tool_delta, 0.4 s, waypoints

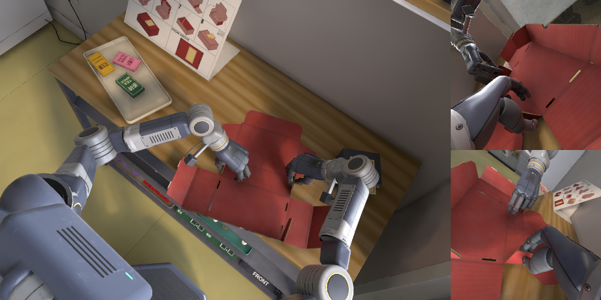R 284 1010 402, -11 99 -5, -77 -6 63, 0, tips 9 40 123, 26 47 124, 6 54 125, -10 43 56, -22 42 51. L 97 1031 432, 3 100 3, -87 1 49, 49, tips 15 -7 124, 24 -70 126, 6 -72 125, -10 -40 66, -21 -39 59. Base. Camera 1889, 7 89 44, 100 -8 0

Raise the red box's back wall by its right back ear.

R500500501500500500500t507522491i494489494m499491496r500500500l500500500 L490517488503494489491t500500500i500511499m500508500r500500501l500500500 B500500500
